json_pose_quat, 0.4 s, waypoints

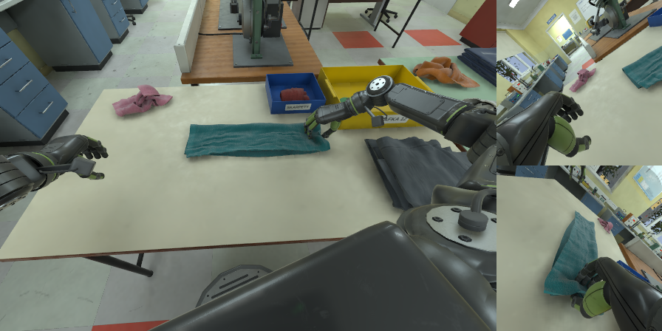R 452 -440 16, 6 10 -99, 49 86 12, 23, tips 16 34 122, 21 71 125, 4 73 124, -13 72 122, -28 74 110. L 493 209 124, 25 -5 -97, -95 17 -26, 40, tips 15 -19 124, 21 -74 126, 4 -74 125, -13 -75 122, -27 -76 109. Base. Head -22 54. Camera 89 -28 515, 54 -22 -81, -37 -93 0
{"right": {"position": [0.452, -0.440, 0.016], "rotation": [0.018, 0.255, 0.965, 0.058], "gripper": 0.023, "thumb": [0.016, 0.034, 0.122], "index": [0.021, 0.071, 0.125], "middle": [0.004, 0.073, 0.124], "ring": [-0.013, 0.072, 0.122], "little": [-0.028, 0.074, 0.110]}, "left": {"position": [0.493, 0.209, 0.124], "rotation": [0.083, -0.636, 0.760, -0.101], "gripper": 0.040, "thumb": [0.015, -0.019, 0.124], "index": [0.021, -0.074, 0.126], "middle": [0.004, -0.074, 0.125], "ring": [-0.013, -0.075, 0.122], "little": [-0.027, -0.076, 0.109]}, "base": [0.000, 0.000, 0.000], "head": [-0.383, 0.943]}

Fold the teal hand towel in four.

{"right": {"position": [0.453, -0.437, 0.014], "rotation": [0.020, 0.254, 0.964, 0.072], "gripper": 0.006, "thumb": [0.016, 0.042, 0.120], "index": [0.021, 0.061, 0.124], "middle": [0.004, 0.065, 0.124], "ring": [-0.013, 0.065, 0.122], "little": [-0.028, 0.067, 0.109]}, "left": {"gripper": 0.041, "middle": [0.004, -0.075, 0.125], "little": [-0.027, -0.077, 0.109]}, "head": [-0.380, 0.942]}
